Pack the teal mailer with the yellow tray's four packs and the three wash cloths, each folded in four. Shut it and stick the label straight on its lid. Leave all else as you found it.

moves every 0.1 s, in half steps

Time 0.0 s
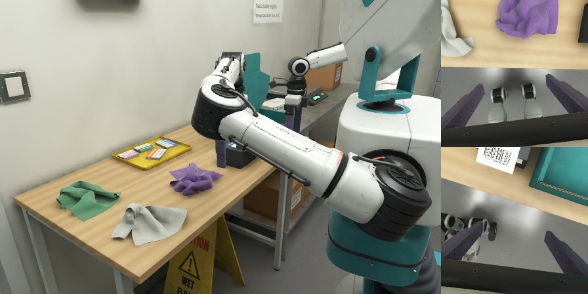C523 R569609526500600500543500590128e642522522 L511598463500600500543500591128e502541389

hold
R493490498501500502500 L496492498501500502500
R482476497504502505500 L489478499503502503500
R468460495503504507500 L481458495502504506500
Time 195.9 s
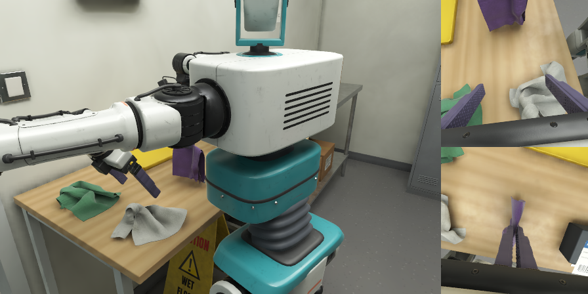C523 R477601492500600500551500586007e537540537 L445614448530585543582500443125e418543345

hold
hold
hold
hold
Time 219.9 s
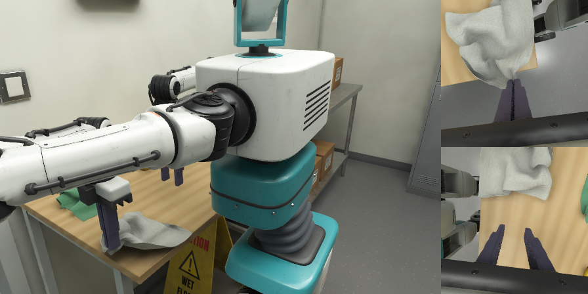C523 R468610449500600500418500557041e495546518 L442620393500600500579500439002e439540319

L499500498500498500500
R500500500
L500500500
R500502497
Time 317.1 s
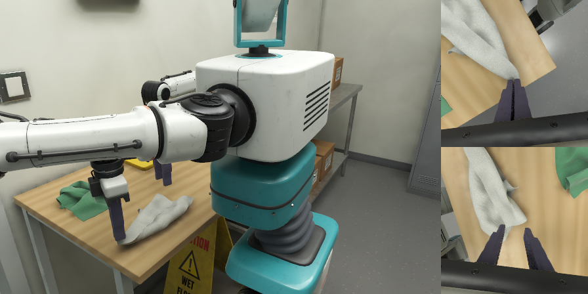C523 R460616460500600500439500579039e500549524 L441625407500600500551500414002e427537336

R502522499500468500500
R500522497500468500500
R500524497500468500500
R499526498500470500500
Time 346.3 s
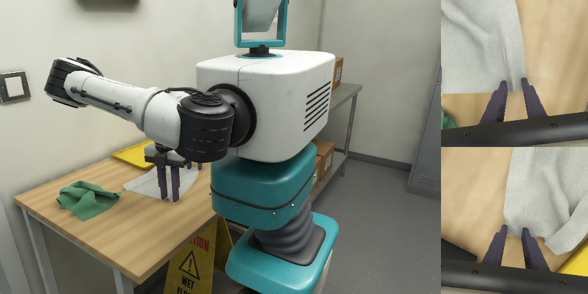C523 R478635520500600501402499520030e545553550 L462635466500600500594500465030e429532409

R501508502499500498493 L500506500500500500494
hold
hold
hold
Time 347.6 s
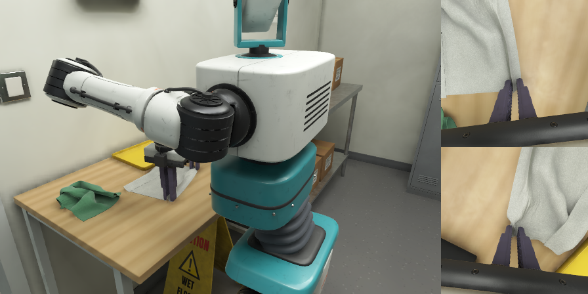C523 R478635520499600500402499520012e546553550 L462635466500600500594500465011e429532409

L500506500498500501497
R503508500499500498500 L499506498500500500497
hold
R503508500499500498495
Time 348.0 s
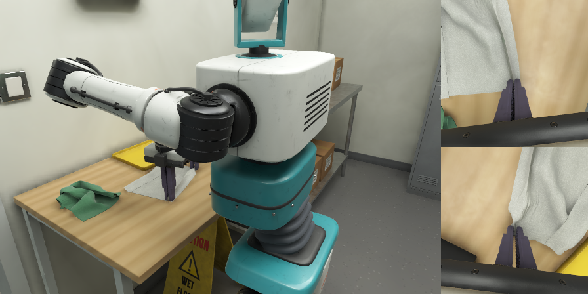C523 R478635520499600500402499520002e546553550 L462635466500600501594500466003e429532409

hold
hold
hold
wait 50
R503494500 L500494500
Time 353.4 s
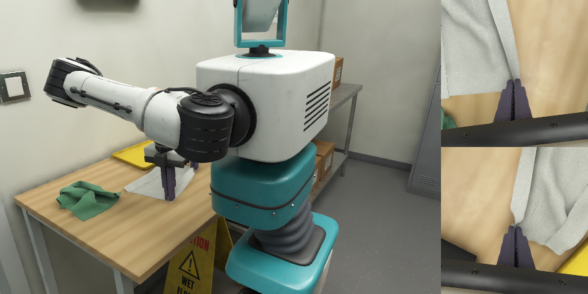C523 R478635520500600500402500520002e546553550 L462635466500600500594500466003e429532409

R504480499502502499500 L500478497
R503458497500504500500 L500458497500502500500
R506444495500504500500e505472503 L502444496500504500500
R511442491500506500500e505468503 L503440495499504498500
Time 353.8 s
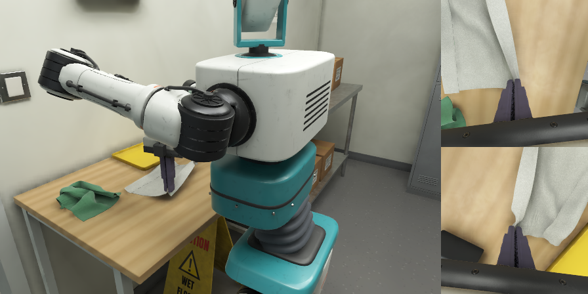C523 R479625519499600500403499523002e547550550 L463625466500600500593500464003e428527407

R514444489500508500500 L504440492499504498500
R517446486499508498500 L504440489500506500500
R519446482499510498500 L506442488498508501500e502462483
R521448481500510500500 L506450488498506501500e504466486
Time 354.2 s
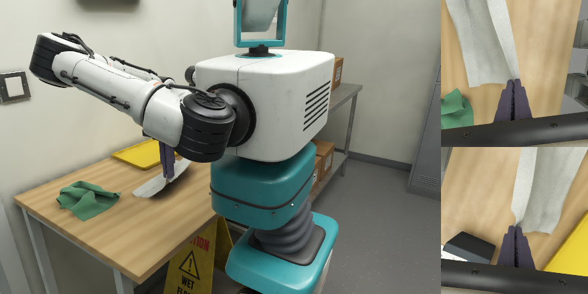C523 R482615516500600500404500529002e549544551 L463613464500600500592500460003e428520402

R521446481500510500500 L505454491500506500500e502474483
R523448481500510497500 L504456489500506500500e502478483
R521448481499512498500 L505456491500506500500
R522448480499512498500 L506454488499506498500
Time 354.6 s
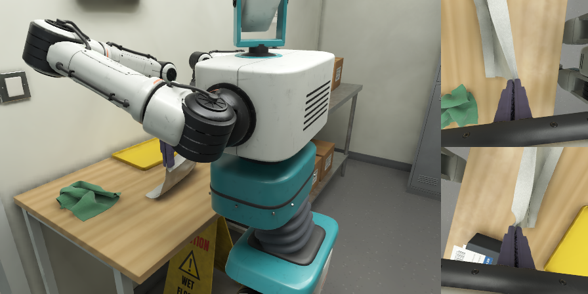C523 R488601511500600500407500537002e551540551 L465602461500600500590500456003e429514399

R523448481500510500500 L507448487499508498500
R523450481500510500500 L509444485500506500500
R524450478499510498500 L510444484500506500500
R525450477499510498500 L512446483498508501500e509470482
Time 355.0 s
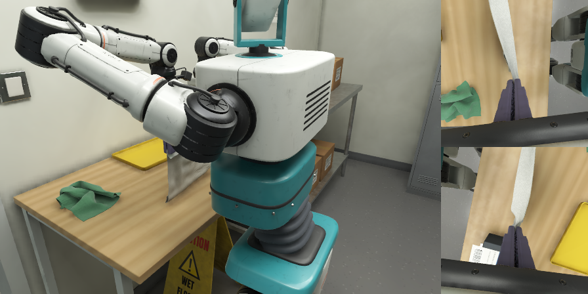C523 R493590507500600500410500544002e553535551 L467589458500600500587500451003e429509394

R525452477500510500500 L515446483498508501500e510470484
R528452477500510500500 L516446482500506500500e509474482
R530454476499508498500 L518448481499506498500e508476481
R528454475499508498500 L518452481499506498500
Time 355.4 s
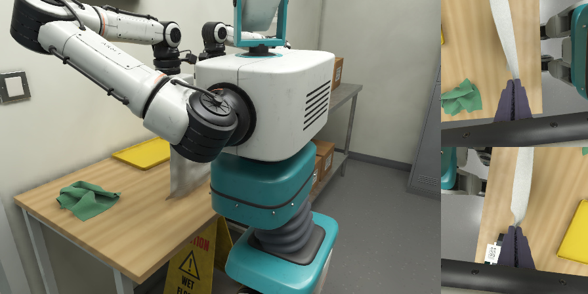C523 R499579502499600500414500550002e554530551 L470578453500600500585500447003e431503390

R528454475500508497500 L516458482500504500500
R530454476502508499500 L516460482500504500500
R530456476500508500500 L515460483500504500500
R525466480499508498500 L513468487499504498500
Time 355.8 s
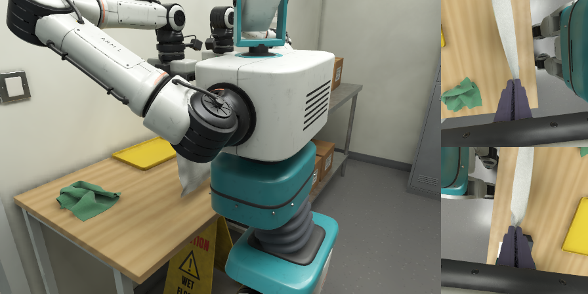C523 R505569496499600501417499555002e554525550 L474569450500600501583500444003e433499386

R517476486499506498500 L510478490497504500500
R508486494 L505488496
R502496499 L502496499500500500500
hold
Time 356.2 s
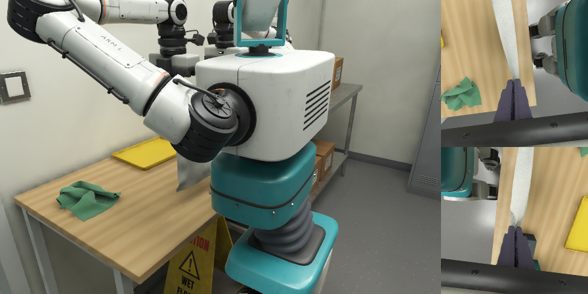C523 R507566495500600500418500557002e554522549 L475566449500600500582500443003e434498386

hold
hold
hold
hold
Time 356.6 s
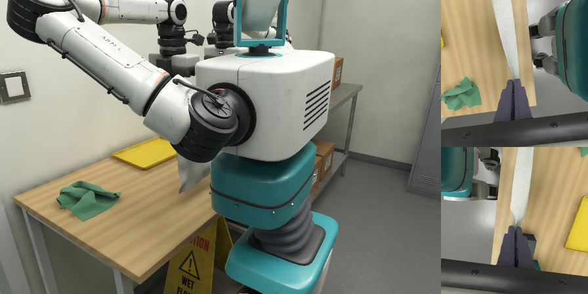C523 R507567495500600500418500557002e553523549 L475566449500600500582500443003e433498386

hold
hold
hold
R498512501 L498512501
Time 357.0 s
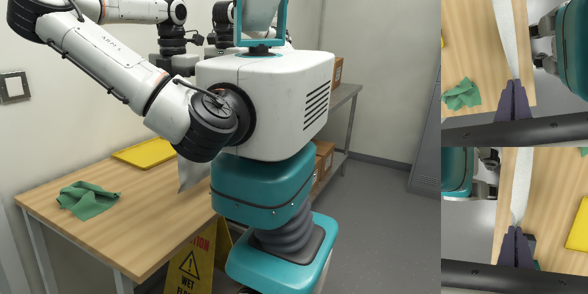C523 R507567495500600500418500557002e553523549 L475567449500600500582500443003e433498386

R497524503 L497524503
R495536504 L495538504e497510505
R494546505e507518505 L492548506e495512507
R488550507e507518505 L489550509
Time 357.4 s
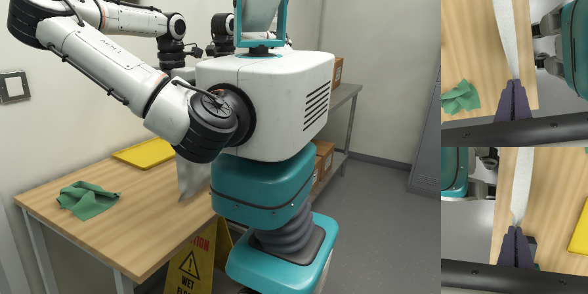C523 R506576496500600500418500557002e554526550 L473576450500600500582500443003e432501387

R482546512 L483546511
R477544516 L476544514
R471540518 L471540518
R469538522 L469536522
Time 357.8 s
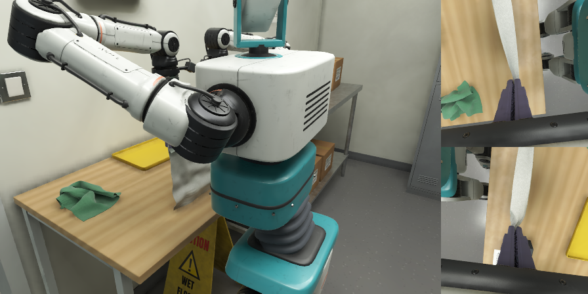C523 R500585500500600500418500557002e553531551 L468585453500600500582499443003e430506389

R468536523 L469536522
R466534522 L469534522
R468532521 L466534522
R466532522 L465532523e496516511
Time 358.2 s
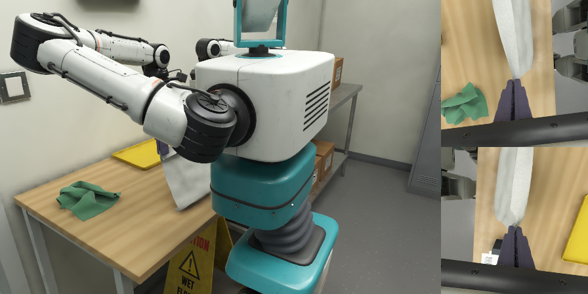C523 R493593504501600500418501557002e551535551 L461593458500600499582499443003e428512392

R466534522 L466534522
R468532523 L466532522
R466532525 L468532523
R465532523 L466532525
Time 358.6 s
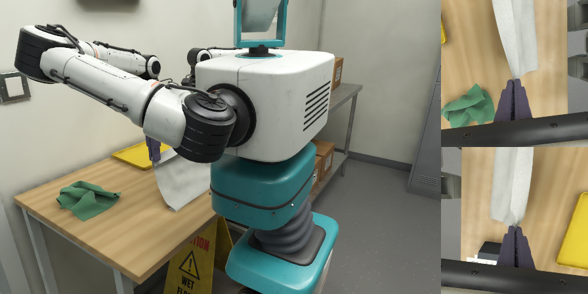C523 R485600510500600500418500557002e548539551 L453600464500600500582499443003e427516395

R465532523 L465534523
R466532522 L465532523
R466532522e485504497 L466532522
R468532523 L466532522e501516517
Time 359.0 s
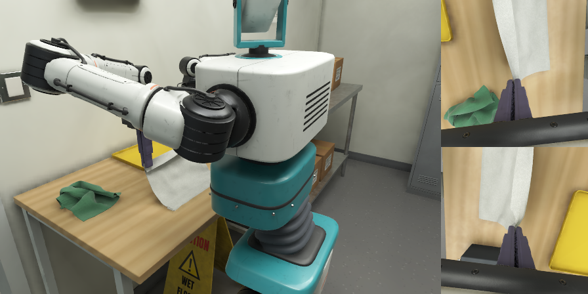C523 R478608515500600500418500557002e545541550 L446608469500600499582499443003e426522398

R465530523 L465532523
R465532523 L466532525
R466534525 L466532522
R466532522 L466532522
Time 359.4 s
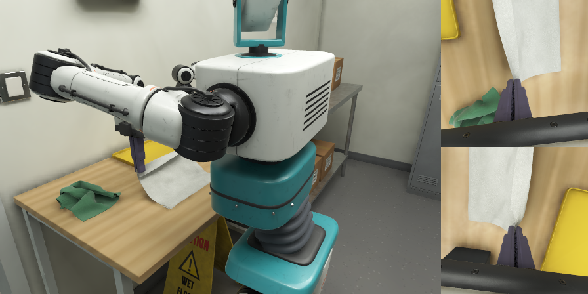C523 R470615520500600500418501557002e540543549 L438615474501600499582499443003e426527402

R466532522 L465532523
R466532522 L466532525
R466532525 L468532523
R466532525 L466532522
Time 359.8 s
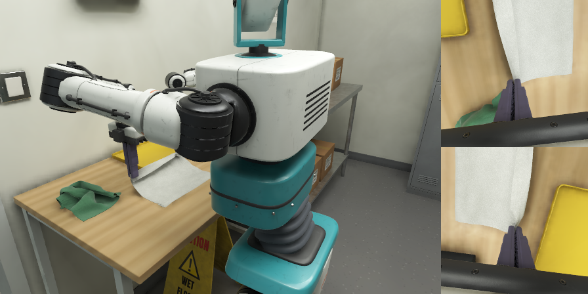C523 R463622526501600500418501557002e535547548 L431622479501600499582499443003e427534407

R466532522 L466530522
R473524517 L471526518e509516521
R482518512 L480518513
R491508508 L491508508
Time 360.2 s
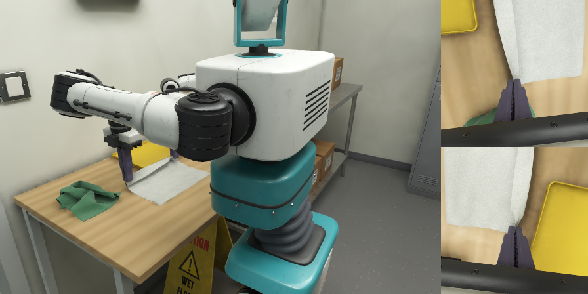C523 R458627529500600500418500557002e530550546 L425627483500600500582499443003e429538411

R497502503
hold
hold
hold
R505488496 L505488496
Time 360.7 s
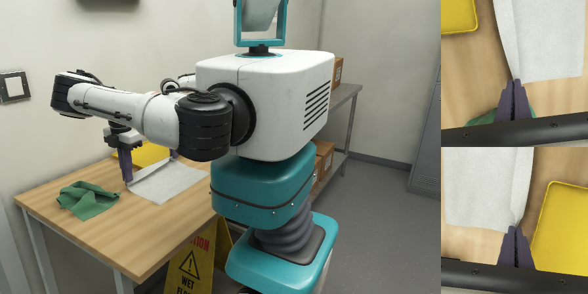C523 R458627529500600500418500557002e530550546 L425627483500600500582500443003e429538411

R511476491 L512476493
R520462487 L520462487
R526452484 L525452483
R527450483 L526448482
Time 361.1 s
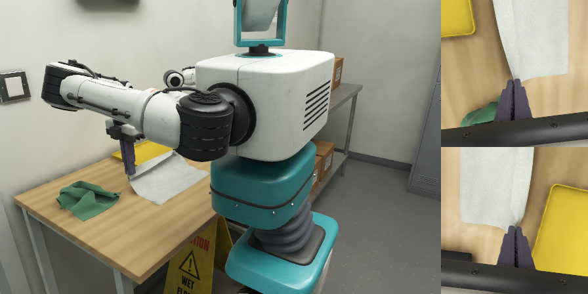C523 R461619526499600500418499557002e534547547 L429619480500600500582500443003e428533407

R526448482 L527450483
R526450482 L527450483e499464483
R526450482 L526450482e502460483
R526448482e517474505 L526448482
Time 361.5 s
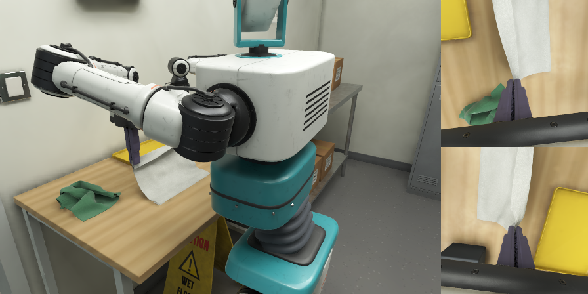C523 R468607522499600500418499557002e538542549 L436607476500600500582500443003e427525403

R526448482e512472503 L526448482
R529452482e515476503 L528452480
R532454479 L529454479
R534456478 L534456478
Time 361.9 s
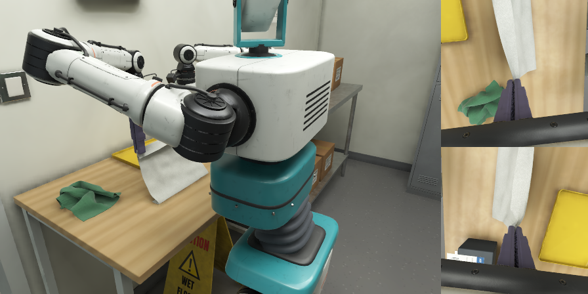C523 R474596517499600500418499557002e542537549 L442596471500600500582500443003e427518399

R537460476 L537458476
R538462474 L538462474
R538462474 L538462474
R540464473 L540464473
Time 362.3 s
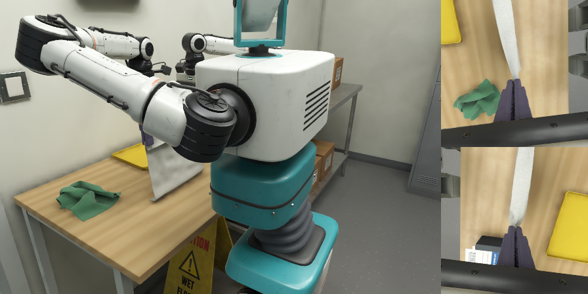C523 R483587512499600500418499557002e546534550 L451587465500600500582500443003e428513394

R540464473 L540464473e507472484
R542466472 L542466472e510472487
R543470471 L543470471e509476485
R545478469 L545480469e507480487
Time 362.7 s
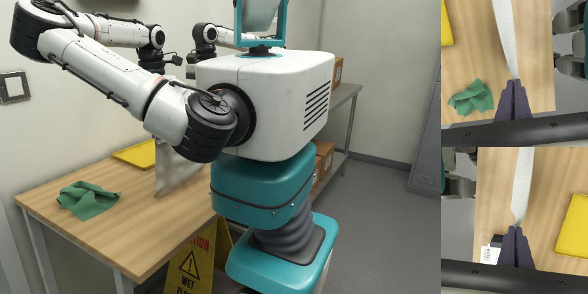C523 R492580505499600500418499557002e549530550 L460580459500600500582500443003e430507391

R546486468 L546486468
R548494467 L551492467
R551498467 L551498467
R552502466e521490501 L551502467
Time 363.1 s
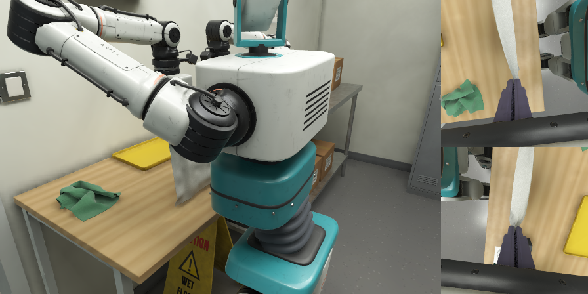C523 R501579499499600501418499557002e553529550 L469579452500600500582500443003e431503388

R546506468 L546506468
R529520479 L529520479
R508534494 L509534495e498506507
R482534512 L482534512
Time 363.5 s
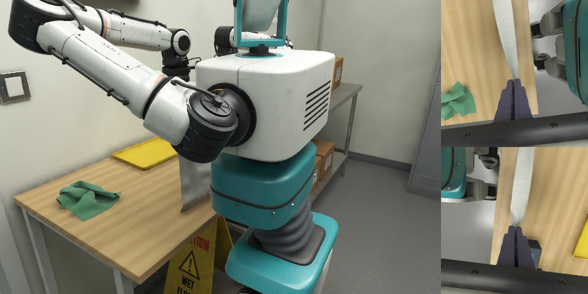C523 R508584494500600500418500557002e556529551 L475584448500600500582500443003e431503389

R462524526 L462524526
R451516532 L453516530
R451512534 L449514533
R451512534 L451512534
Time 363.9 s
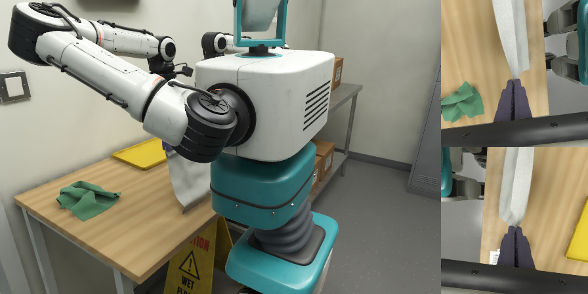C523 R497588501501600500418501557002e553533551 L465588455501600500582499443003e429508390

R451512534 L451512534e498512510
R449510533 L449510533e499510511
R451510532 L453510530e498510510
R462508526 L462508526e498512510
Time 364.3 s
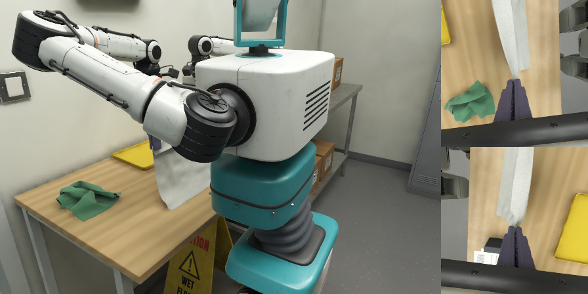C523 R487590509501600500418501557002e548534551 L455590462501600500582499443003e428511393

R474506518 L472506520
R488502510 L486502508
R497500503 L497500503
R500500500 L500500500
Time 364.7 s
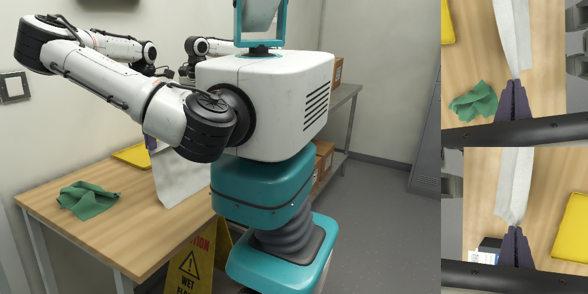C523 R484591511500600500418500557002e547535550 L452590464500600500582500443003e428512394

hold
hold
hold
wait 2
R494508505 L494508505
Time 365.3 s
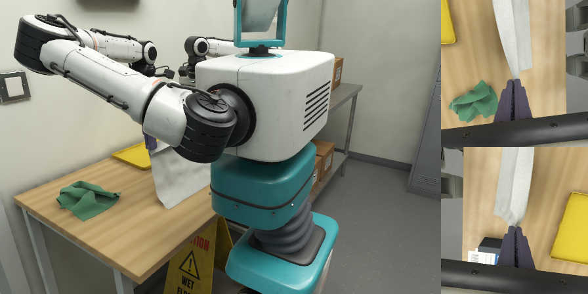C523 R484591511500600500418500557002e547535550 L452591464500600500582500443003e428512394

R485518510 L485518510
R476528514e492502499 L477530516
R469534519e489506499 L471536521
R468538523 L468538521
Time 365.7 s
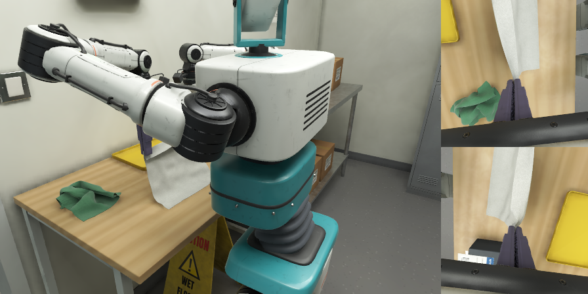C523 R479597514500600500418500557002e545536550 L446597468500600500582499443003e427516397

R469540522 L468538521
R468538521 L469538522
R468538521 L469538522
R469540522 L468540521
